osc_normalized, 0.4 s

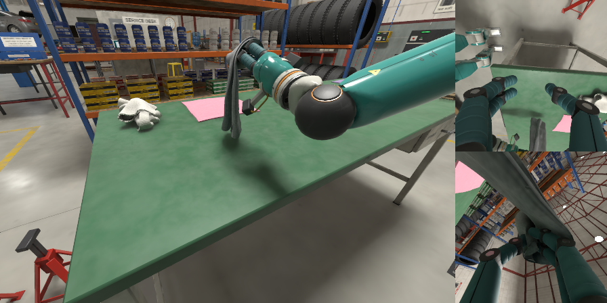R 536 -319 1027, 96 -18 23, 0 78 63, 0, tips 0 -11 145, 12 4 146, -12 4 146. L 499 129 999, 0 -25 -97, 100 0 0, 45, tips 0 32 145, 12 -30 146, -12 -31 146. Base. Head -32 31. Camera 185 -47 1053, 73 -45 -52, -52 -85 0

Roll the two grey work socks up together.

[-0.001, -0.033, 0.033, -0.437, -0.008, 0.012, 1.00, 0.000, 0.000, 0.000, 0.000, 0.000, 0.000, 0.000, 0.000, 0.000, 0.000, 0.000, 0.000, 0.000, 0.000, 0.000, 0.28, 0.000, 0.000, 0.000, 0.000, 0.000, 0.000, 0.000, 0.000, 0.000, 0.000, 0.000, 0.000, 0.000, 0.000]
